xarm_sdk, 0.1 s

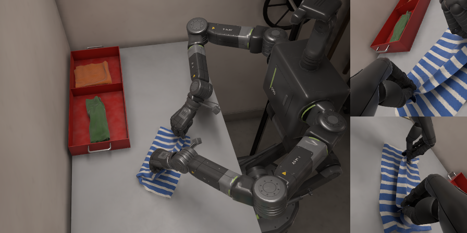R 441 -39 65, 4 3 -100, 85 52 5, 0, tips 14 42 123, 22 49 125, 3 47 126, -13 47 122, -28 49 109. L 553 88 65, 5 -6 -100, -65 76 -8, 0, tips 13 -47 122, 22 -50 126, 2 -49 127, -13 -47 121, -28 -49 109. Base. Camera 647 752 1234, -13 -60 -79, -98 21 0
right.set_servo_cartesian([440.7, -39.4, 65.0, 177.1, -0.1, 121.7])
right.set_gripper_position(0)
right.move_thumb(14.0, 41.8, 123.5)
right.move_index(21.5, 48.8, 125.1)
right.move_middle(3.2, 47.3, 125.7)
right.move_ring(-12.7, 46.6, 121.8)
right.move_little(-27.6, 48.8, 109.3)
left.set_servo_cartesian([552.6, 87.6, 64.9, -175.5, 0.0, -139.3])
left.set_gripper_position(0)
left.move_thumb(12.9, -46.7, 121.6)
left.move_index(21.9, -50.4, 125.7)
left.move_middle(2.4, -49.3, 126.7)
left.move_ring(-12.7, -46.6, 121.2)
left.move_little(-27.9, -48.7, 109.1)
base.move(0.0, 0.0, 0.0)

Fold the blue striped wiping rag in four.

right.set_servo_cartesian([438.0, -37.3, 62.0, 177.1, 0.1, 122.1])
right.move_thumb(20.6, 79.4, 100.7)
right.move_index(18.2, 26.9, 113.5)
right.move_middle(5.7, 35.1, 118.2)
right.move_ring(-12.7, 47.3, 121.8)
right.move_little(-27.5, 49.6, 109.3)
left.set_servo_cartesian([550.3, 89.5, 61.1, -175.9, -0.1, -139.2])
left.move_thumb(21.2, -78.7, 100.9)
left.move_index(18.0, -25.4, 113.5)
left.move_middle(5.6, -35.8, 118.9)
left.move_ring(-12.7, -47.3, 121.6)
left.move_little(-27.6, -49.5, 109.1)
base.move(0.1, 0.0, 0.0)
